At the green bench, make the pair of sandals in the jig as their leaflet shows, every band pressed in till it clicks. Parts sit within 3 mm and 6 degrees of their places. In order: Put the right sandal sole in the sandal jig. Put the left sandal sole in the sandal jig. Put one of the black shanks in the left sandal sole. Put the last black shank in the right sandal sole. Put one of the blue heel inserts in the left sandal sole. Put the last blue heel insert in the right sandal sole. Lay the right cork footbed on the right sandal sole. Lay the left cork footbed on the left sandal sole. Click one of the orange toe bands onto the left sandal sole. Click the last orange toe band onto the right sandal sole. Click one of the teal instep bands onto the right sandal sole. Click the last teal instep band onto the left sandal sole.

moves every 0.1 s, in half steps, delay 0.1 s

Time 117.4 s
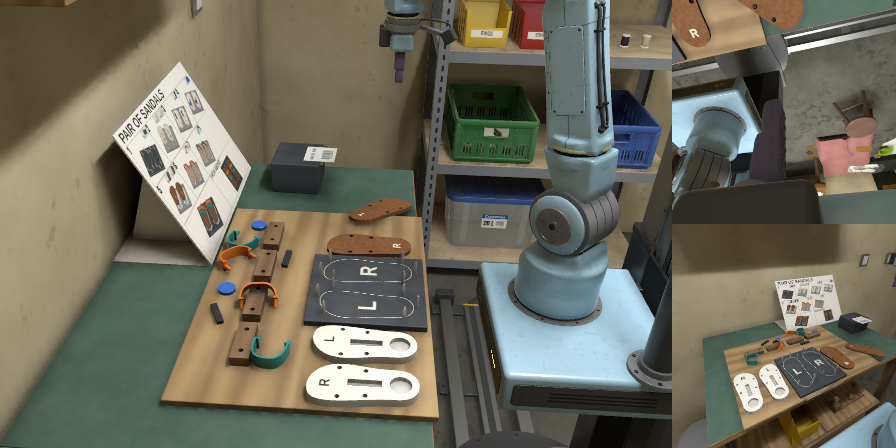C531 R537610568500600500507500600072e592543510

hold
R499504487
R498512467
R496522440
R495532416
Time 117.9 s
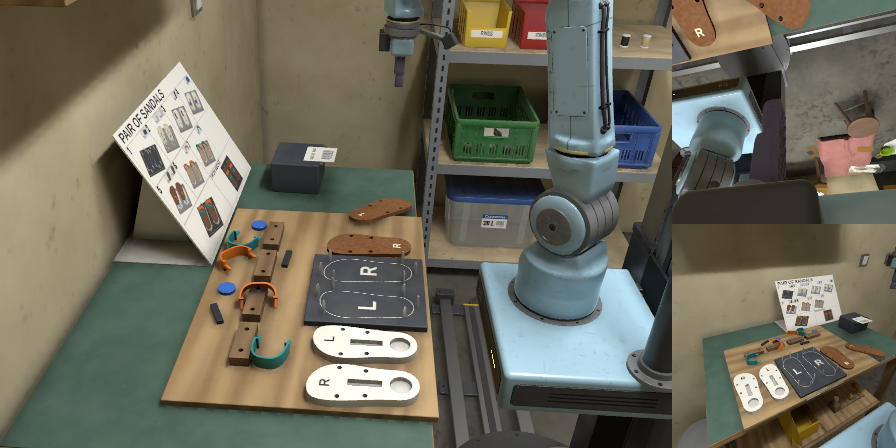C531 R536613561500600500507500600072e594543506

R495536400
R495538395
R495538395
R494540394
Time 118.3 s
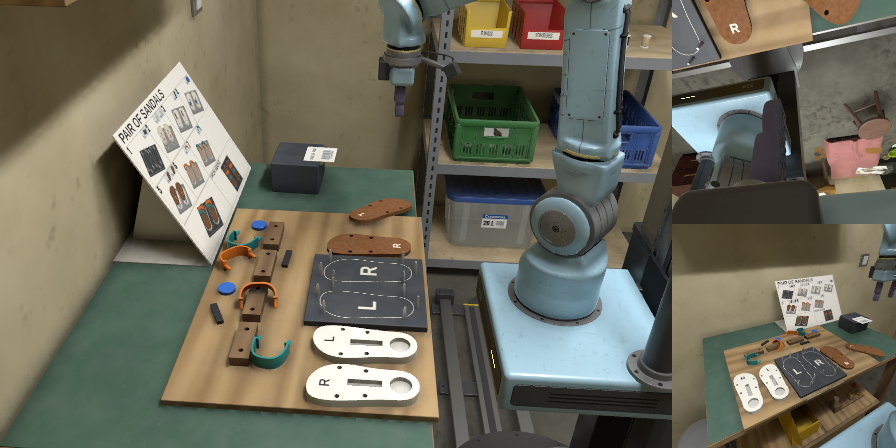C531 R535621539500600500507500600072e599541497

R493538396
R495540395
R495538395
R494540394
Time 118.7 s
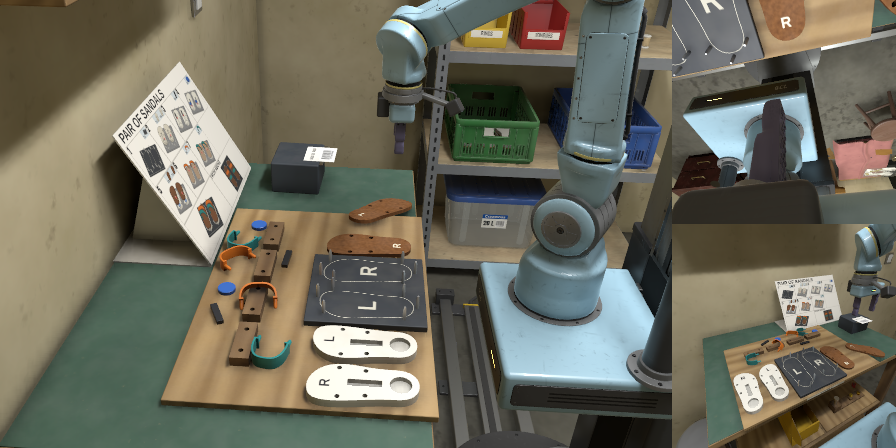C531 R533629516500600500507500600072e602541492

R493540396
R493538396
R495538395
R494540394
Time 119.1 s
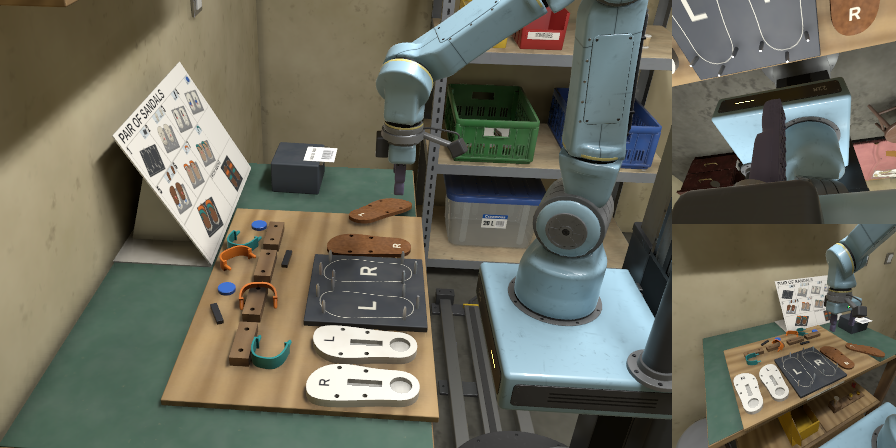C531 R531638494500600500507500600072e599541492

R495540395
R493538396
R492538395
R492538395
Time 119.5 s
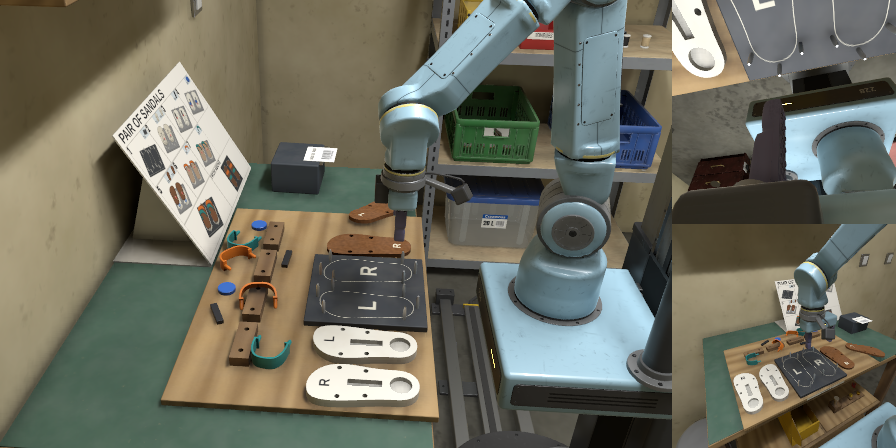C531 R530647471500600500507500600072e588543492

R494538394498502501500
R494540394
R493538396e420528471
R493538396e421532461
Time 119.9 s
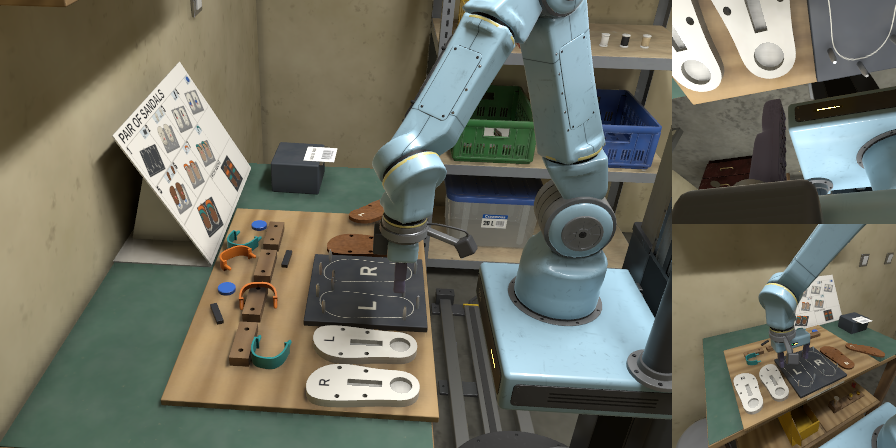C531 R528655448500600500508500600072e571547488

R494538394
R494540394
R493538405
R495538421
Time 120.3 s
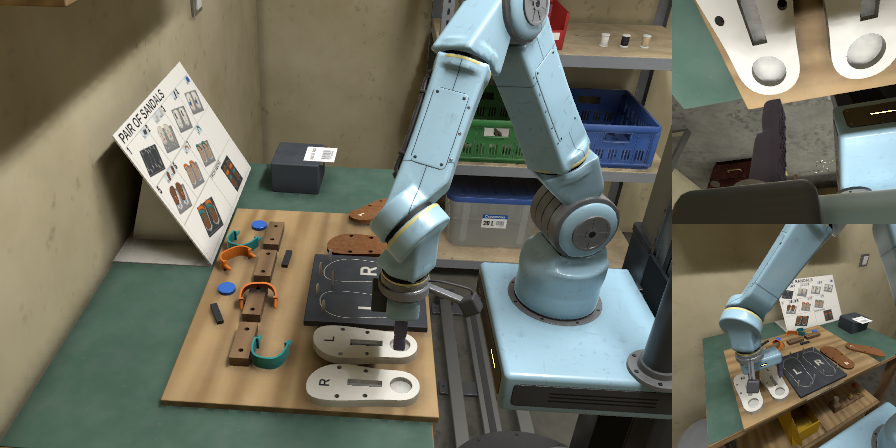C531 R526664426500600500508500600072e557555475

R497532445
R497528470
R497518490
R499508498
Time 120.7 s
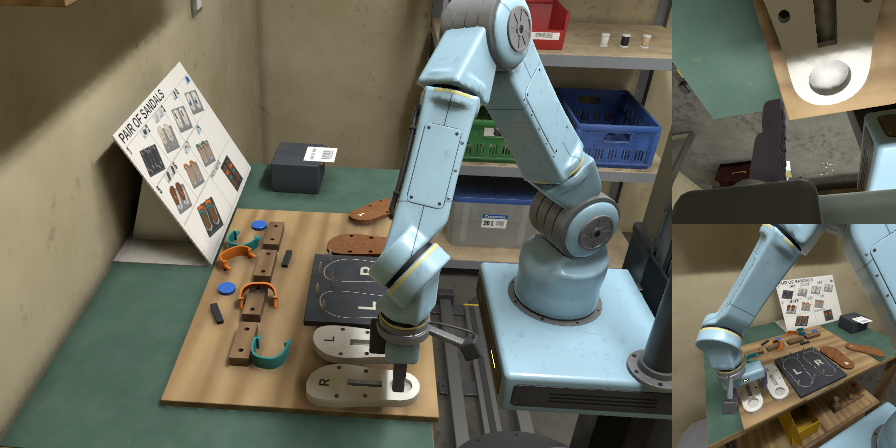C531 R526670418500600500508500600072e552560468

hold
hold
R492512502
R484526504
R481536504
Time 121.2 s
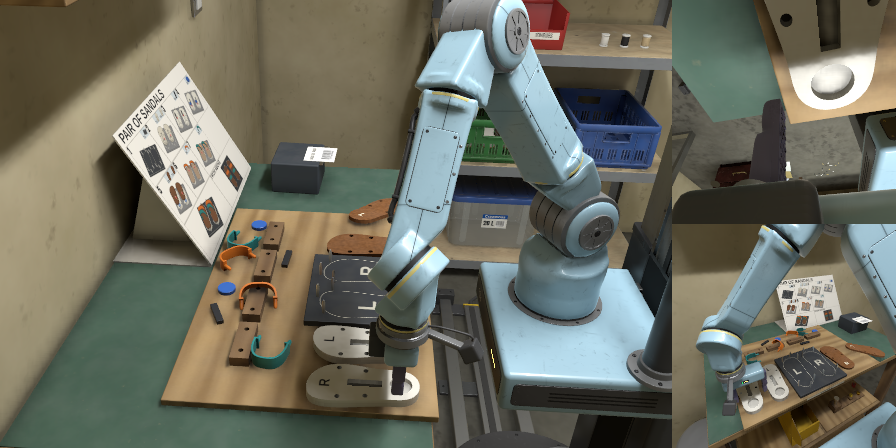C531 R525672418500600500508500600072e550562467

R485534506500500500494
R491528505
R497520504
R501512502
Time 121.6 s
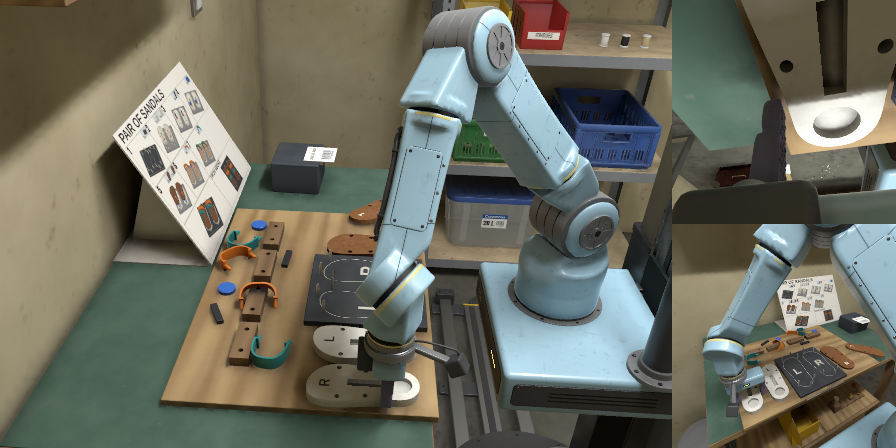C531 R522678419500600500508500600066e546565466

hold
hold
R500498500500500500484
hold
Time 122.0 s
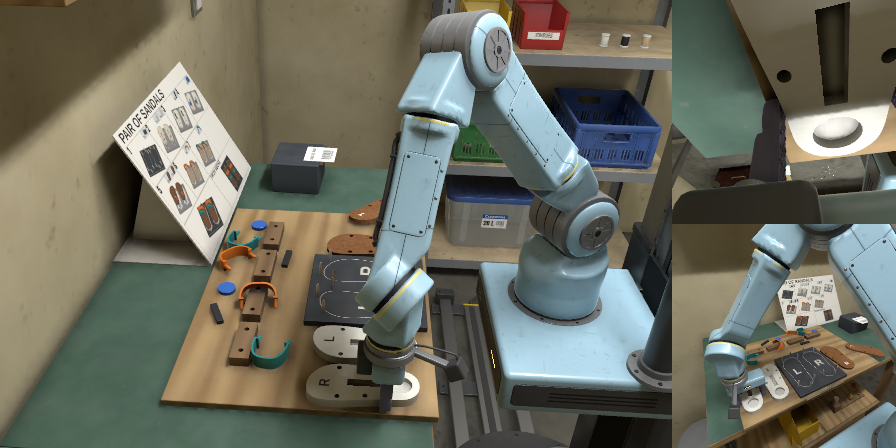C531 R522679419500600500508500600066e546565465

R500500500
hold
hold
hold
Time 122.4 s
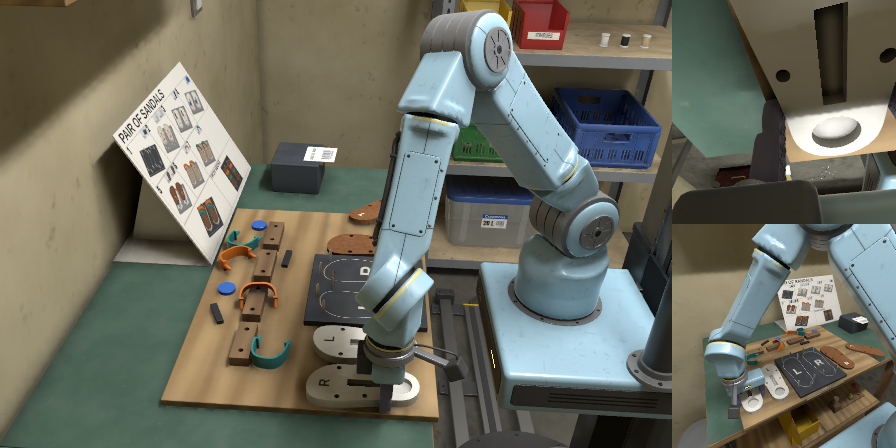C531 R522679419500600500508500600062e546565465

R500480500
R500458504
R502440524
R504436548
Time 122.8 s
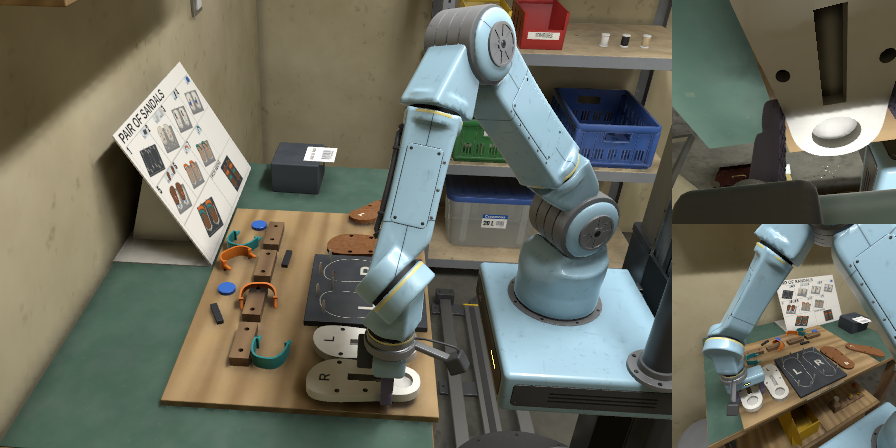C531 R522673420500600500508500600062e550561470

R505450575e539460565
R506470593e535468567
R506484602
R508490605
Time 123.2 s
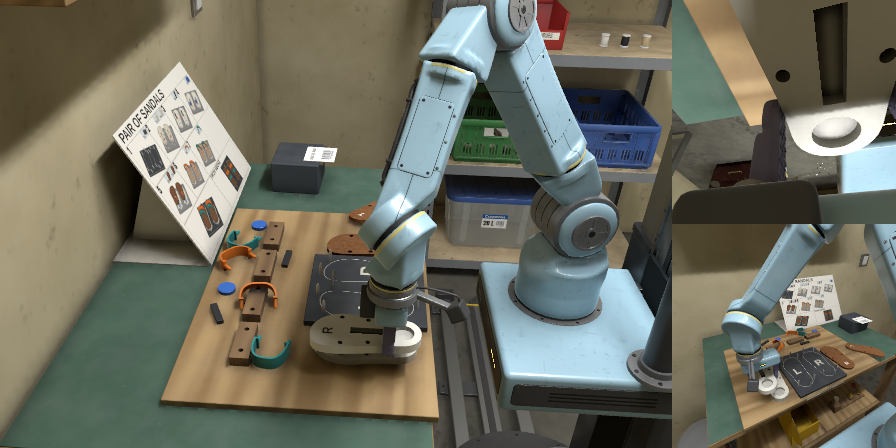C531 R523664437500600500508500600062e559553483

R509494607
R506496606
R506496606
R507496604
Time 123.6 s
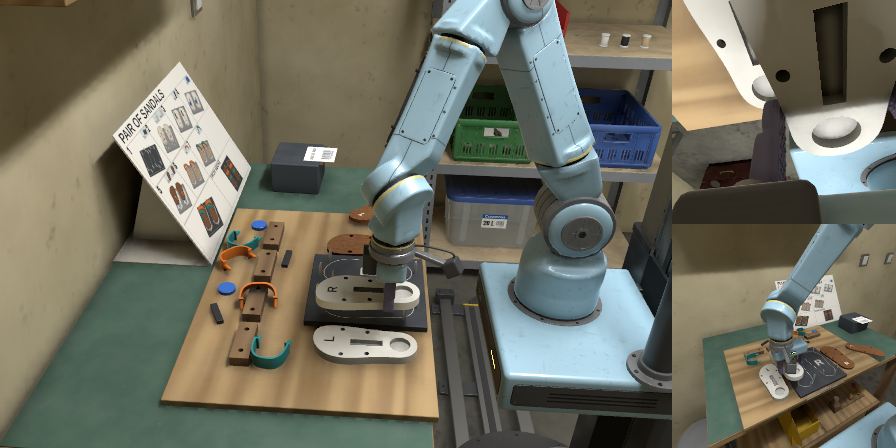C531 R525663460500600499508501600062e568548494

R506494602
R508496601
R507500590
R504508573
